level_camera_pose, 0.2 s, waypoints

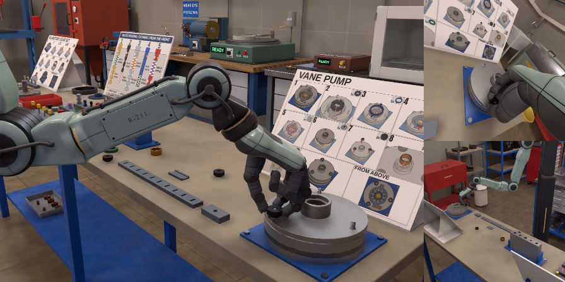R 116 352 695, 0 100 1, 100 0 3, 15, tips 20 36 147, 31 64 148, 9 77 151, -13 50 68. Base. Camera 430, 0 31 95, 100 0 0
R529588424500600501600500503015t500500500i500500500m500500500r500500500 B500500500

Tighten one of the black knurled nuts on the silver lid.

R529588422500600500597500475000t505522493i497491497m499477491r500502499
